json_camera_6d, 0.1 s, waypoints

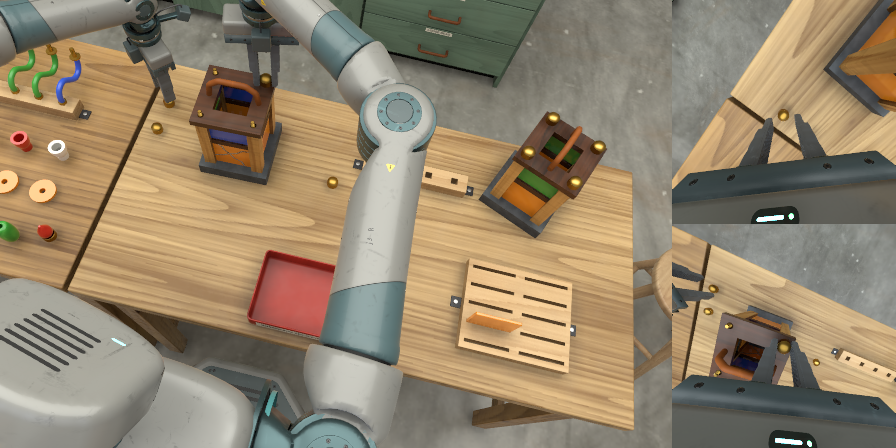R -139 -289 1036, -8 40 91, 100 1 8, 24. L -391 -308 1189, -8 40 91, 57 77 -29, 40. Base. Camera 1053, 8 -40 -91
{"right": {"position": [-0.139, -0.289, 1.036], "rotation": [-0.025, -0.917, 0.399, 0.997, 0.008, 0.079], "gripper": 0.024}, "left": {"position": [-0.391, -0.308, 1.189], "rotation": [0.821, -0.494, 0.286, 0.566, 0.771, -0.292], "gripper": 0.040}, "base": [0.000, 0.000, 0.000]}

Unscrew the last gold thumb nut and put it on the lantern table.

{"right": {"position": [-0.139, -0.289, 1.039], "rotation": [0.075, -0.911, 0.406, 0.994, 0.099, 0.038], "gripper": 0.000}, "left": {"position": [-0.391, -0.308, 1.190], "rotation": [0.815, -0.503, 0.288, 0.574, 0.767, -0.287], "gripper": 0.040}, "base": [0.000, 0.000, 0.000]}
